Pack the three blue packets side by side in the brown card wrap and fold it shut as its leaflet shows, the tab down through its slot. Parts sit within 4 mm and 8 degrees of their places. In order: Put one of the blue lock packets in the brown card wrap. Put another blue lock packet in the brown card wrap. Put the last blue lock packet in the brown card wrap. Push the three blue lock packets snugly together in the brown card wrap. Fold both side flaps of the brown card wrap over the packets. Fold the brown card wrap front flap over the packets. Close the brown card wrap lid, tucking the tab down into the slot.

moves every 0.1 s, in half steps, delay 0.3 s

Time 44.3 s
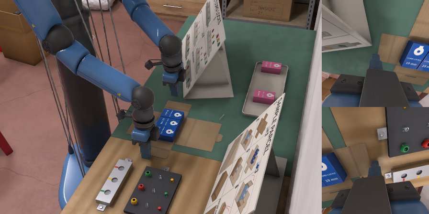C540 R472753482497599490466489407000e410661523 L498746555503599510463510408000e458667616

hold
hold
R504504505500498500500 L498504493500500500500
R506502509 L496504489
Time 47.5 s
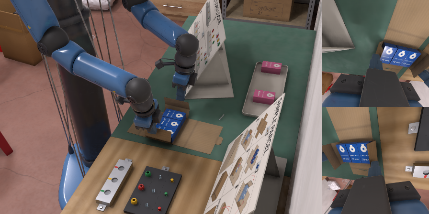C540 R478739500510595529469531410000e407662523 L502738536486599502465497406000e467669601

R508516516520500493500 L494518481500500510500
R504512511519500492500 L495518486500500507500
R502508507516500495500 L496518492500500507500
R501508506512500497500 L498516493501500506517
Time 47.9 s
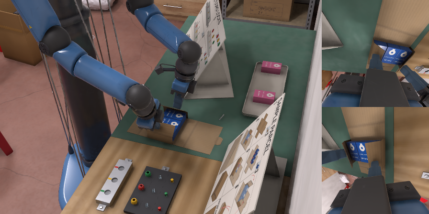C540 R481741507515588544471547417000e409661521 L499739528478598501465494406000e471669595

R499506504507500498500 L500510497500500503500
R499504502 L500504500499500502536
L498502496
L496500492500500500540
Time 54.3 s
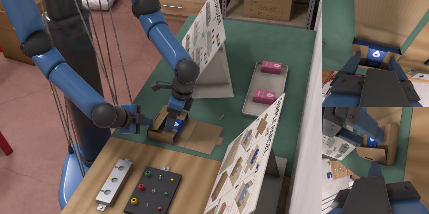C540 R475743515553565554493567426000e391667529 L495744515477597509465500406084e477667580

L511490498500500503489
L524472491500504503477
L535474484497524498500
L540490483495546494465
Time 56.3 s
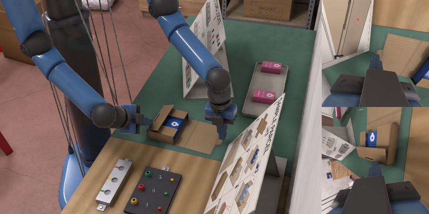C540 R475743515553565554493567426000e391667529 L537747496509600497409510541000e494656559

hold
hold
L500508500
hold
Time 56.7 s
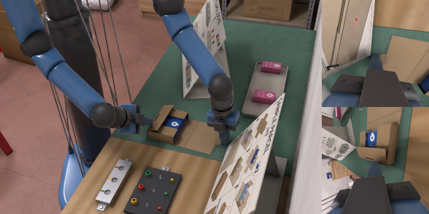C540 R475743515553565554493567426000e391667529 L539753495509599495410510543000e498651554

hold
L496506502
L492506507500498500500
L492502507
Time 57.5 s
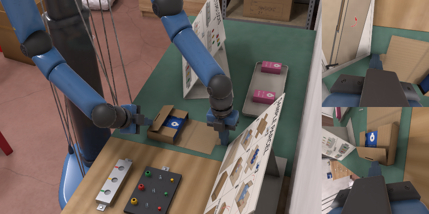C540 R475743515553565554493567426000e391667529 L539753495510599495410511542000e496653556

L476496512
L468504516
L465512516
L477512510
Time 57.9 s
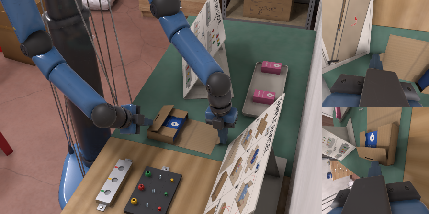C540 R475743515553565554493567426000e391667529 L537751496510599495410511542000e493656559

L493508502
L511506496
L526504489
L519506492
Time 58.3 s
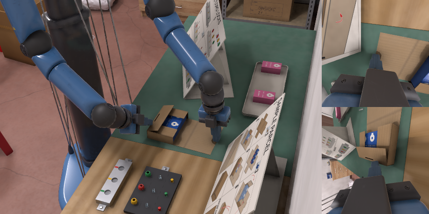C540 R475743515553565554493567426000e391667529 L532752499510599495410511542000e489659563

L502508497
L494506501
L493500502
L492484504
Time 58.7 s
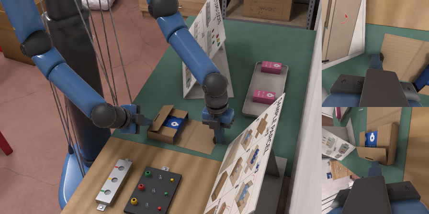C540 R475743515553565554493567426000e391667529 L535753498509599495410510542000e493656560

L490462503
L480438507
L469422514
L457426520502500501500
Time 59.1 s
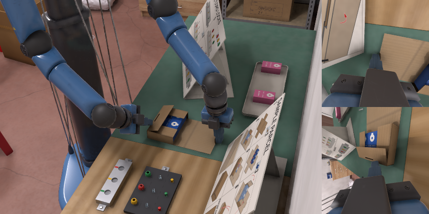C540 R475743515553565554493567426000e391667529 L534752498510599495410511542000e491658562

L458446519502494501500
L500496500498462503500
L544544478494428505500
L553566472491408506500
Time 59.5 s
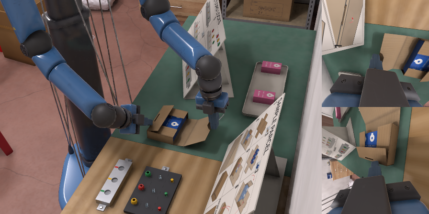C540 R475743515553565554493567426000e391667529 L529736500510599495410511542000e484663571

L540568480491400506500
L524560488489398504500
L514550495490404503500
L506528499494440501500
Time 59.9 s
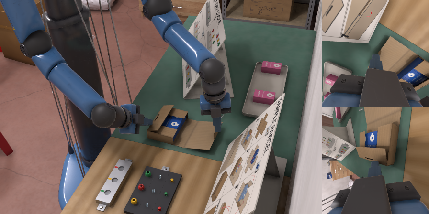C540 R475743515553565554493567426000e391667530 L534742498509599496401509496000e489660565

L501508498497480500500
hold
hold
hold
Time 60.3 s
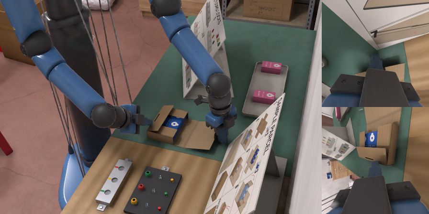C540 R475743515553565554493567426000e391667529 L537752496510599496423505436000e495655557

hold
L501502498
hold
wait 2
L493494502
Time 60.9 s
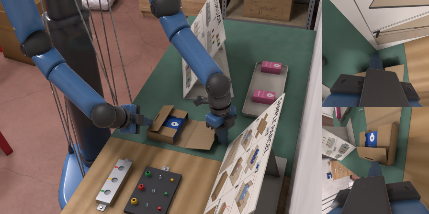C540 R475743515553565554493567426000e391667529 L537753496509599496424504436000e495655558

L484482508
L477454510502500501500
L470428513504500505500
L458420519502500507500
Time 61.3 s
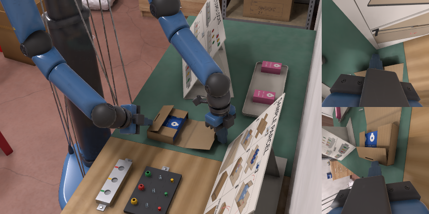C540 R475743515553565554493567426000e391667529 L536751497509599496424504436000e494655558

L446424525502500507500
L432436531504500508500
L421450535504500508500
L414466538505500506500
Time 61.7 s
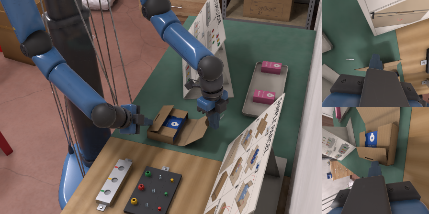C540 R475743515553565554493567426000e391667529 L528736500506600497423503436000e486662569

L413482539505500506500
L416500539504500508500
L425516536504500508500
L438526529502500507500
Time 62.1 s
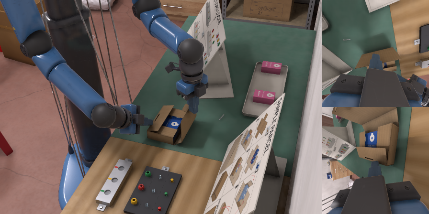C540 R475743515553565554493567426000e391667529 L511726508502600499423501436000e477667580

L452532521502498507500
L464534515
R495510504 L473534512502500504500
R494510505 L481532508
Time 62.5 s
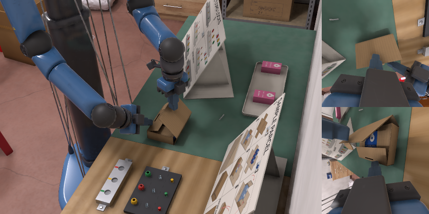C540 R475743515553565554493567426000e391667529 L496728515498600501423499436000e471669590

R491510506 L485530506
L492520504
hold
L500502500
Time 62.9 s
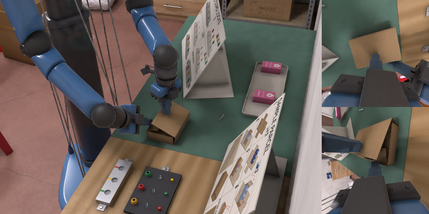C540 R474743515553565554493567426000e391667530 L489736518495600502424498435000e470669593

hold
hold
R494510505 L500502500
R490510507 L497506500
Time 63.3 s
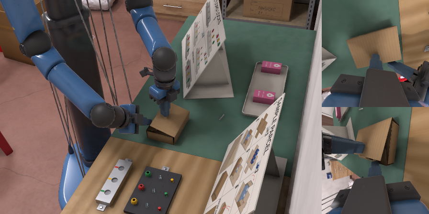C540 R474743515553565554493567426000e390667530 L489738519495600502424498435000e470669594

L496508502
L496506502
L496508502
R498510503 L497510500
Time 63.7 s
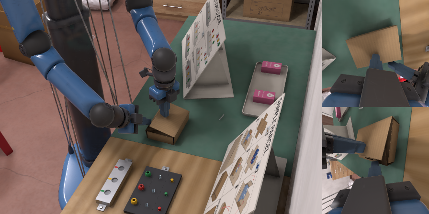C540 R473743515553565554493567426000e390668531 L488739519495600502424498435000e470669594

L497510500
R498508503 L494510501
R498500503
R495494504 L497504500
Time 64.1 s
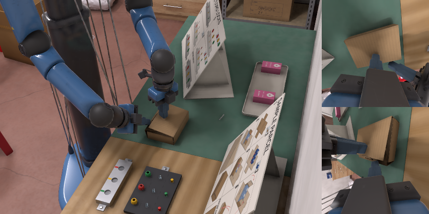C540 R473744516553565554493567426000e389668531 L487741520495600502424498435000e470669594

hold
R498498503
hold
hold
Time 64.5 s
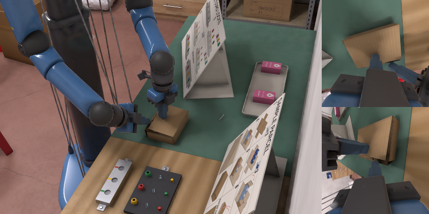C540 R472743516552566554492566426000e388668532 L486742520495600502424498435000e469669595

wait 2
R496504499500496500500
R494506498500494500500
R497510498
R501512498
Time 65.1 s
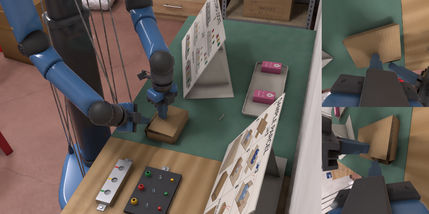C540 R472743516552566554492566426000e388668532 L486742520495600502424498435000e469669595

R504508498 L500502500
R508506496
R512506494 L500504500
R512506494499500502500 L501504498
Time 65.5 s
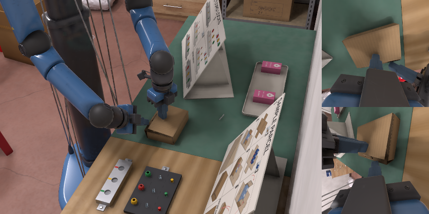C540 R471744516551566556495567426000e389668531 L486742520495600502424498435000e469669595

R508508496 L503506500
L501506498
L500508500
L500512500
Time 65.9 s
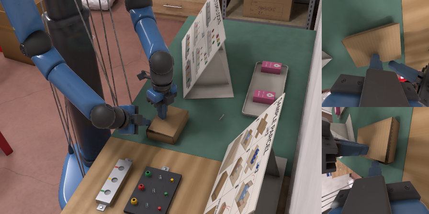C540 R473744515551566556495567426000e391667529 L486742520495600502424498435000e469669594

L500514500
L500516500
L500516500
hold
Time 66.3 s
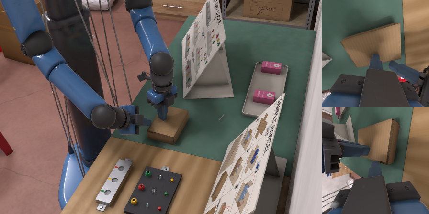C540 R474744515551566556495567426000e392667529 L486743520495600502424498435000e469669594

hold
R490492490497502510500 L507498508502498501500
R479480474490504520500 L517482520502492501500
R476486449478506539500 L535476544497472500500
R479500434471510556500 L549482567494452498500
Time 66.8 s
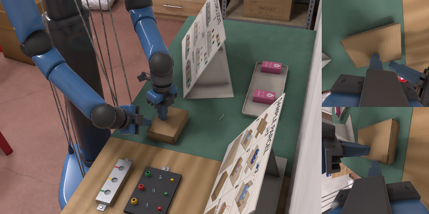C540 R473744515551566555495566425000e392667529 L486744520496600502424498435000e469669594

R519514434472510554500 L555496574494446498500
R559528442476508545500 L551508566495452496500
R564540461486504529500 L536530539497470498500
R549548484 L514550508
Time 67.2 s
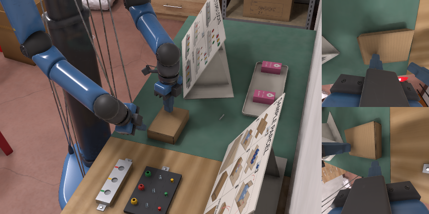C540 R469742505533584543475551418000e392667529 L493740529496600499439496421000e467669603

R527536500 L499538492
R510512510 L491512488501500498500
R503500512 L491500488
R500498510 L492498491
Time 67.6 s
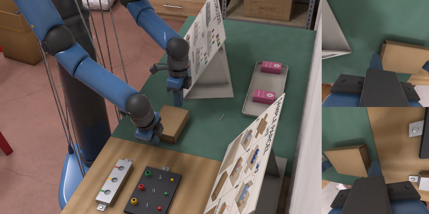C540 R481750497514594532462535414000e414658517 L501746538497600495459494409000e463669608

R501498506
hold
R499500492 L505500504
R495496484500500500520 L506496512500500500520
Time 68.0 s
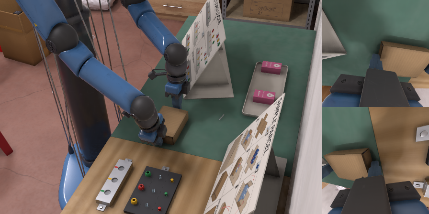C540 R482752498514594532462535414000e416657517 L499748535498600496459495409000e465669606

R491470478 L507470520
R487440478500500500540 L509440524500500500540
R486426479500500500540 L509426524500500500540
R487424480500500500540 L509424524500500500540
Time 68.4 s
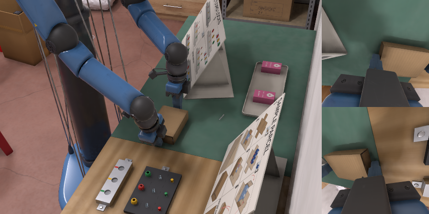C540 R482752497514594532462535414000e415657517 L500747536498600496459495409000e464669607

R492436481500500500540 L508436519500500500540
R495454486500500500540 L508454513500500500540
R498474493502500501540 L505474506503500500540
R500490497502500501535 L502490501503500500535
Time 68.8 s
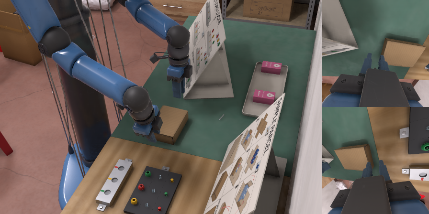C540 R479739493514594531462535414024e408661519 L502735541498600495459495409023e460668611

hold
hold
hold
hold
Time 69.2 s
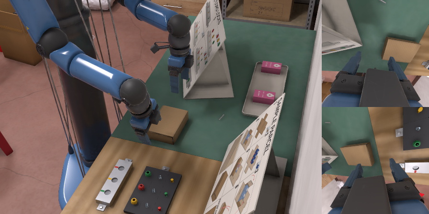C540 R478730490514594532462535414088e407661519 L503726543498600496459495409088e460668612

hold
L499500502
hold
hold
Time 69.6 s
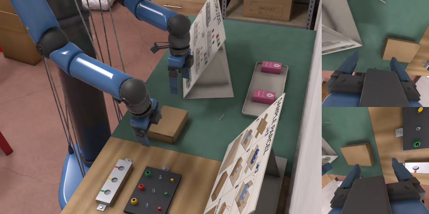C540 R478730490514594532462535414094e407661519 L503726543498600496459495409094e460668612

hold
hold
hold
hold
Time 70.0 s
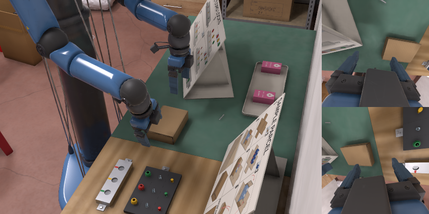C540 R478730490514594532462535414094e407661519 L503726543498600496459495409094e459668612

hold
hold
hold
hold
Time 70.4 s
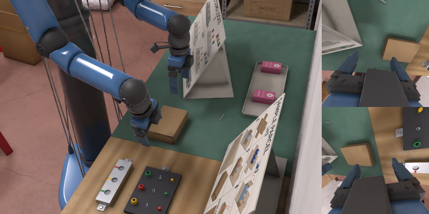C540 R478730490514594532462535414094e407661519 L503726543498600496459495409094e459668612

done
